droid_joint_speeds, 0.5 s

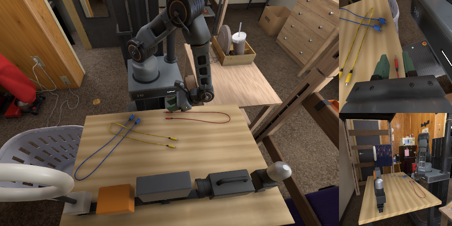R joints -44 40 122 -31 74 -11, 293 98 57, -16 -84 -52, -98 18 0, 34. Torso joints 419. Base. Camera 785 2 667, -59 11 -80, 18 98 0

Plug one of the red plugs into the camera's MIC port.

[0.02, 0.14, -0.06, -0.03, -0.07, 0.04, 0.76, 0.000, 0.000, 0.000, 0.000]
